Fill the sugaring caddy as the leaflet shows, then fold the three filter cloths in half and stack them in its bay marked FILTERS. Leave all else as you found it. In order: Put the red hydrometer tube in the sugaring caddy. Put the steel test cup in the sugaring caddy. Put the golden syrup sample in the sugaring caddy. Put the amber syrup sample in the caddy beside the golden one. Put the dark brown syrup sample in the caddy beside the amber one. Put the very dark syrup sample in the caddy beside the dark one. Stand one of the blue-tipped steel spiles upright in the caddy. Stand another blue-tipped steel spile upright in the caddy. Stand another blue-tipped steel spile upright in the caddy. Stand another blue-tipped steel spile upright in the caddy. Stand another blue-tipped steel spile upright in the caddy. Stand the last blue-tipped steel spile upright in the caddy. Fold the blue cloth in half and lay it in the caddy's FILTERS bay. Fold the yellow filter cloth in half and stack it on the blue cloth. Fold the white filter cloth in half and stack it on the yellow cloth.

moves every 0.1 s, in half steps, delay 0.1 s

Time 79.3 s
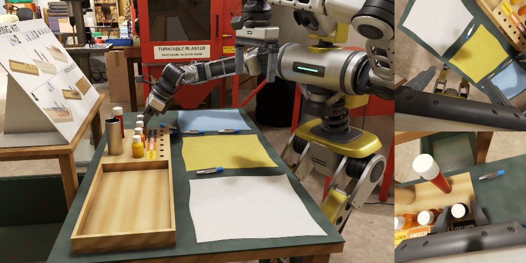C522 R452597502443582492487500599046e502566574 L542546463500600500444500583110e593504413

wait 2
R503498499
R504492500
R511484502
R515478502
R520472503
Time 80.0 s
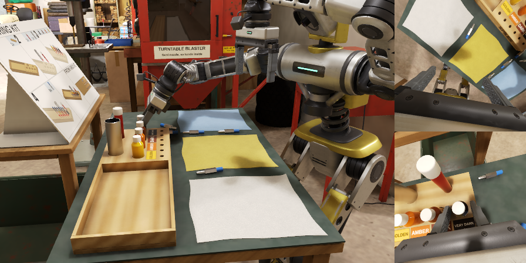C522 R454595502443582492487500599046e502565575 L542546463500600500444500583110e593504413

R523466505
R520466510
R511470516500500500497
R499478525500498500500
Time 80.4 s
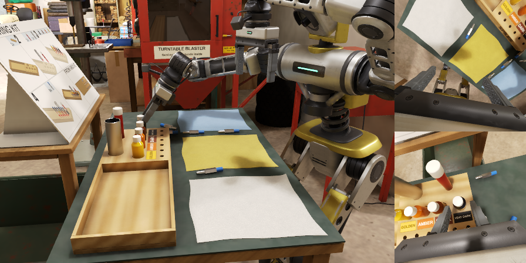C522 R458588504443582492487500599046e501563576 L542546463500600500444500583110e593504413

R488484535500496500496
R477492545500496500500
R468498551500496500496
R464500553500494500500
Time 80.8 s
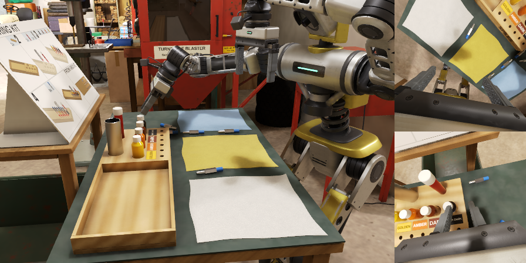C522 R455585512443582491484500599035e504560583 L542546463500600500444500583110e593504413

R462502554500494500495
R459506550500496500500
R457510542498496499493
R456516534
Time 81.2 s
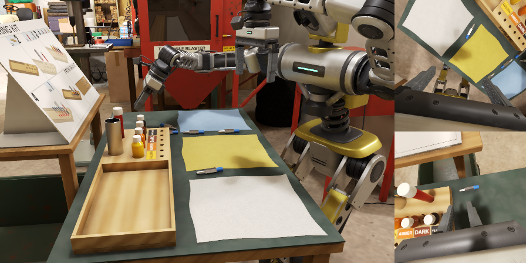C522 R448586521443582489481500598030e508558591 L542546463500600500444500583110e593504413

R454522525500498500494
R450530516
R451534507500500500496
R456536503
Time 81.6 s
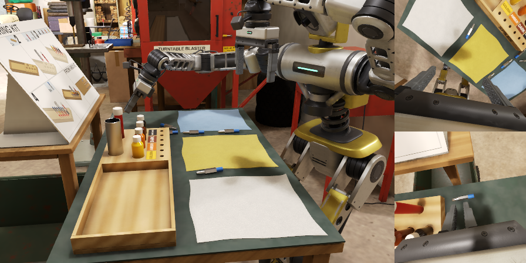C522 R436591527444582488479500598012e509558592 L542546463500600500444500583110e593504413

R461536502
R466536498
R472532496
R479528496502500501500
